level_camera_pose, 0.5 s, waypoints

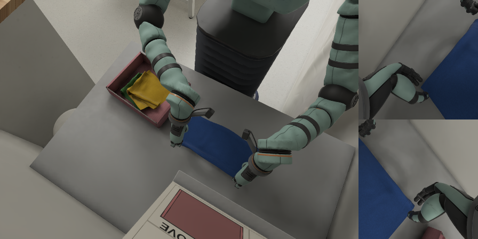R -11 739 230, 15 95 27, -44 31 -84, 26, tips 13 20 104, 18 59 105, 3 59 105. L 179 743 105, 19 95 24, 60 -30 74, 26, tips 12 -20 104, 18 -59 106, 3 -58 105. Base. Camera 1598, -3 93 36, 100 3 0
R497685308515595527456531416026t500500500i500500500m500500500 L545686276519595524560470574026t500500500i500500500m500500500 B500500500

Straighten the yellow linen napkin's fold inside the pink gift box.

R488676317502599517496517401026 L531677302513599506594486532026
